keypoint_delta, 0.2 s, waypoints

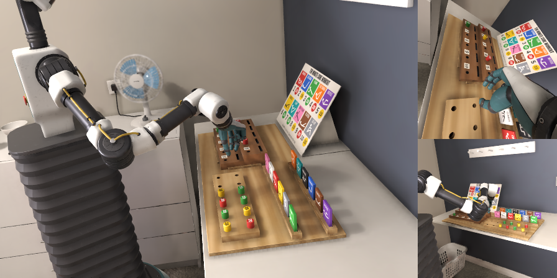R 11 553 1172, 2 100 -1, 45 0 90, 30, tips 15 24 124, 24 69 125, 6 69 125, -10 40 66, -21 39 60. Base. Camera 1574, -5 39 92, 99 12 0

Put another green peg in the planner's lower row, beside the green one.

R508502440500500506496500498t500499500m500500500l500500500 B500500500
